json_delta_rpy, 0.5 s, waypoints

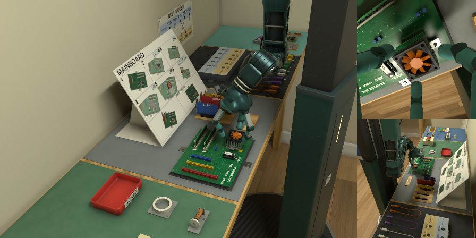R 80 202 62, -1 3 -100, -71 -71 -2, 66, tips 0 -41 152, 35 20 153, -36 21 152. Base. Camera -419 1000 723, 57 -62 -54, -76 -65 -7

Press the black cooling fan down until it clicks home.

{"arm": {"position": {"x": 0.1, "y": -0.4, "z": 15.9}, "rotation": {"roll": -0.1, "pitch": 0.0, "yaw": 0.0}, "thumb": {"thumb_x": 0.0, "thumb_y": 0.1, "thumb_z": 0.0}, "index": {"index_x": -0.6, "index_y": -0.3, "index_z": -0.6}, "middle": {"middle_x": 0.5, "middle_y": 0.3, "middle_z": 0.0}}}
